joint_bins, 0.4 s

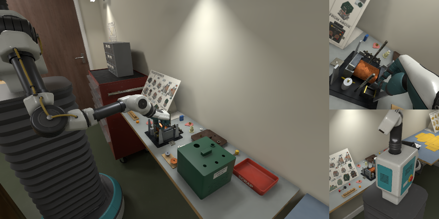R joints -7 37 98 23 -48 25, 443 -438 886, 12 4 -99, 97 -23 11, 0, tips 15 36 125, 17 52 126, 6 45 63, -10 43 56, -22 41 51. Torso joints 455. Base. Camera 14 -970 1333, 58 69 -44, 76 -65 -3

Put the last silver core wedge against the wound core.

126 136 139 130 121 136 19 128 124 128 127 134 127 128 126 134 128 127 131 128 127 130 128 128 128 128
